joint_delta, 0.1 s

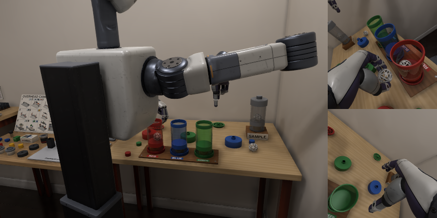R joints 114 65 -117 126 63 -54 57, 505 -221 1093, 4 1 -100, 96 26 4, 96, tips 15 -12 123, 24 106 124, 7 107 125, -10 41 66, -22 40 60. L joints 90 43 -112 102 120 -41 -39, 459 83 961, -19 -3 -98, -14 99 0, 34, tips 15 -20 124, 24 -69 126, 6 -69 125, -10 -41 57, -21 -41 52. Torso joints 777. Base. Camera -520 -517 1391, 83 47 -30, 48 -87 -5

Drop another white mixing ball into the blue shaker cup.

R502500501500503499498500i501501500m500500500r500500500l500500500 L568511526529526434491485t501486497i499508499m500506498r500499499l500500499 T499 B500500500
